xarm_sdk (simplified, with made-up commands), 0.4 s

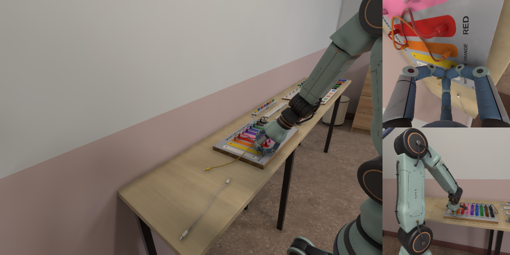R 370 -84 42, 55 21 -81, -70 65 -30, 4, tips 0 -11 133, 7 4 131, -10 6 133. Base. Camera 53 584 495, 66 -62 -42, -72 -69 -9
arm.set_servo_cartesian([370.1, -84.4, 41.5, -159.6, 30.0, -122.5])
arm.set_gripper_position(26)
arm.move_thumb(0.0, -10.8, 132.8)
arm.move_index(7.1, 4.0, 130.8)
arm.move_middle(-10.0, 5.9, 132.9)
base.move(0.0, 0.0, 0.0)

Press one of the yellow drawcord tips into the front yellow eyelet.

arm.set_servo_cartesian([370.2, -84.6, 37.5, -159.5, 30.0, -122.4])
arm.set_gripper_position(0)
arm.move_thumb(0.0, -3.3, 127.3)
arm.move_index(6.6, 3.5, 131.6)
arm.move_middle(-3.0, -1.1, 125.9)
base.move(-0.1, 0.1, 0.0)
